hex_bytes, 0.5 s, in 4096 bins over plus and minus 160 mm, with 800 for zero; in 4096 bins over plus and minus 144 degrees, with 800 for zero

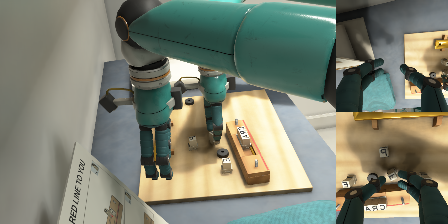R 56 476 705, 0 100 0, -1 0 100, 24, tips 0 -21 146, 12 20 147, -12 20 147. L -52 381 484, 0 100 -3, 13 3 99, 33, tips 0 26 146, 12 -25 147, -12 -24 146. Base. Camera 526, -6 51 86, 99 11 0

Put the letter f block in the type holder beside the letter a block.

8017FD82C800800800E398008468018007BA7FB8007CB7FF800800800800800800BDD800800800800800800800800800800800800
